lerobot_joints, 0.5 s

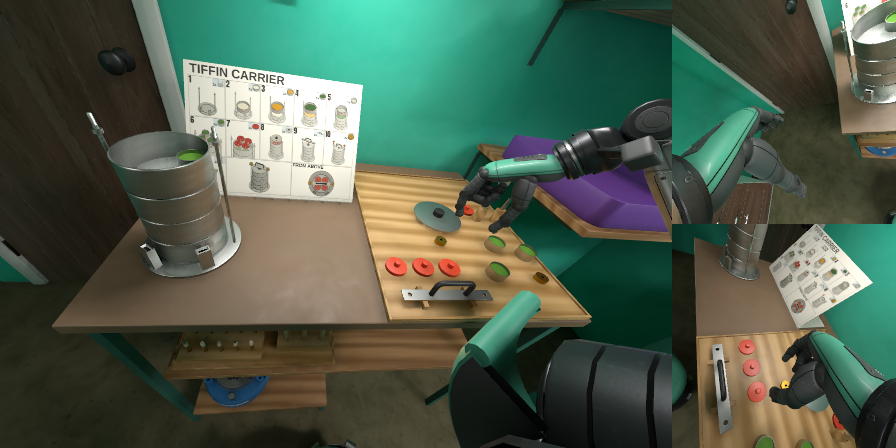R joints 143 129 -92 117 106 -96 -22, 295 -488 152, -4 13 -99, 94 34 0, 29, tips 14 16 125, 15 77 126, 6 43 74, -10 40 66, -22 39 59. L joints 105 72 -53 127 82 -97 51, 458 244 247, 0 0 -100, -100 0 0, 96, tips 15 12 123, 21 -106 124, 4 -106 125, -13 -107 122, -28 -104 102. Torso joints 149. Base. Head -35 29. Camera 185 -52 393, 57 -50 -66, -56 -82 15
{"right_j1.pos": 143.1, "right_j2.pos": 128.9, "right_j3.pos": -91.8, "right_j4.pos": 117.3, "right_j5.pos": 105.7, "right_j6.pos": -96.1, "right_j7.pos": -21.8, "right_grip.pos": 30, "right_thumb_x.pos": 14.4, "right_thumb_y.pos": 16.2, "right_thumb_z.pos": 124.5, "right_index_x.pos": 14.8, "right_index_y.pos": 77.1, "right_index_z.pos": 125.6, "right_middle_x.pos": 6.3, "right_middle_y.pos": 43.2, "right_middle_z.pos": 73.8, "right_ring_x.pos": -9.8, "right_ring_y.pos": 40.0, "right_ring_z.pos": 65.7, "right_little_x.pos": -21.7, "right_little_y.pos": 39.4, "right_little_z.pos": 59.3, "left_j1.pos": 104.9, "left_j2.pos": 72.2, "left_j3.pos": -53.1, "left_j4.pos": 126.8, "left_j5.pos": 82.5, "left_j6.pos": -97.5, "left_j7.pos": 50.6, "left_grip.pos": 100, "left_thumb_x.pos": 15.1, "left_thumb_y.pos": 12.0, "left_thumb_z.pos": 123.1, "left_index_x.pos": 21.1, "left_index_y.pos": -105.7, "left_index_z.pos": 124.2, "left_middle_x.pos": 4.0, "left_middle_y.pos": -106.2, "left_middle_z.pos": 125.3, "left_ring_x.pos": -12.5, "left_ring_y.pos": -106.9, "left_ring_z.pos": 121.5, "left_little_x.pos": -28.1, "left_little_y.pos": -104.4, "left_little_z.pos": 102.2, "t1.pos": 148.5, "forward.pos": 0.0, "left.pos": 0.0, "turn_left.pos": 0.0, "pan.pos": -35.1, "tilt.pos": 29.4}

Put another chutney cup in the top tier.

{"right_j1.pos": 137.3, "right_j2.pos": 134.2, "right_j3.pos": -92.4, "right_j4.pos": 100.2, "right_j5.pos": 107.3, "right_j6.pos": -99.3, "right_j7.pos": -43.6, "right_grip.pos": 30, "right_thumb_x.pos": 14.5, "right_thumb_y.pos": 16.3, "right_thumb_z.pos": 124.6, "right_index_x.pos": 14.8, "right_index_y.pos": 76.3, "right_index_z.pos": 125.6, "right_middle_x.pos": 6.3, "right_middle_y.pos": 43.6, "right_middle_z.pos": 73.6, "right_ring_x.pos": -9.8, "right_ring_y.pos": 39.9, "right_ring_z.pos": 65.7, "right_little_x.pos": -21.6, "right_little_y.pos": 39.5, "right_little_z.pos": 59.5, "left_j1.pos": 104.9, "left_j2.pos": 72.2, "left_j3.pos": -53.2, "left_j4.pos": 126.8, "left_j5.pos": 82.4, "left_j6.pos": -97.4, "left_j7.pos": 50.6, "left_grip.pos": 100, "left_thumb_x.pos": 15.1, "left_thumb_y.pos": 12.0, "left_thumb_z.pos": 123.1, "left_index_x.pos": 21.1, "left_index_y.pos": -105.7, "left_index_z.pos": 124.2, "left_middle_x.pos": 4.0, "left_middle_y.pos": -106.2, "left_middle_z.pos": 125.3, "left_ring_x.pos": -12.5, "left_ring_y.pos": -106.9, "left_ring_z.pos": 121.5, "left_little_x.pos": -28.1, "left_little_y.pos": -104.4, "left_little_z.pos": 102.2, "t1.pos": 148.8, "forward.pos": -0.1, "left.pos": 0.0, "turn_left.pos": 0.0, "pan.pos": -35.0, "tilt.pos": 29.4}
